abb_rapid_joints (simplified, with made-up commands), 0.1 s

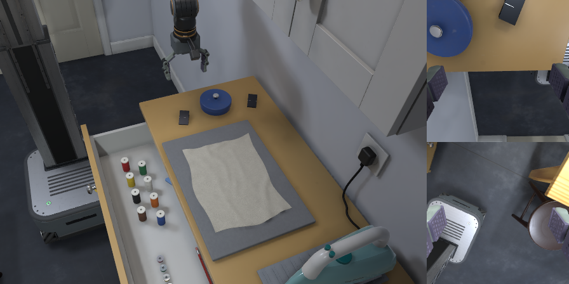R joints 14 10 103 20 -103 163, 524 -221 1015, 23 17 -96, 40 -91 -7, 106. L joints -15 74 100 72 -78 9, 394 480 1002, 0 0 -100, 0 -100 0, 106. Torso joints 870. Camera 1310 167 1739, -62 28 -74, 38 92 3
T_ROB_R: MoveAbsJ [13.7,10.2,103.4,20.4,-102.7,162.7], v10, fine, tool0;
T_ROB_R: g_MoveTo 106.0;
T_ROB_L: MoveAbsJ [-14.7,74.2,99.6,72.0,-78.0,9.5], v10, fine, tool0;
T_ROB_L: g_MoveTo 106.0;
Set_torso [870.5];

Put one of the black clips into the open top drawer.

T_ROB_R: MoveAbsJ [13.8,10.1,103.3,20.4,-102.8,162.7], v10, fine, tool0;
T_ROB_L: MoveAbsJ [-14.5,74.0,99.6,71.9,-78.4,9.4], v10, fine, tool0;
T_ROB_L: g_MoveTo 104.5;
